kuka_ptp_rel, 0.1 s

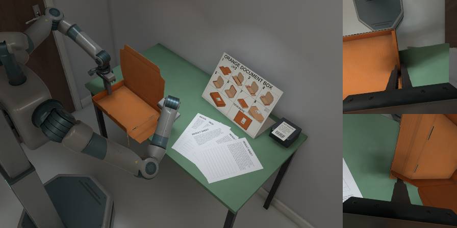R joints 34 34 -25 98 61 -89 28, 654 -231 832, 24 42 -88, -11 91 41, 0. L joints 94 32 -121 109 83 -61 77, 550 163 815, 0 0 -100, 0 100 0, 9. Torso joints 712. Base. Camera -207 -1146 2223, 48 48 -74, 72 -70 1

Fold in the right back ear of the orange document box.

L: GRIP(0.0)
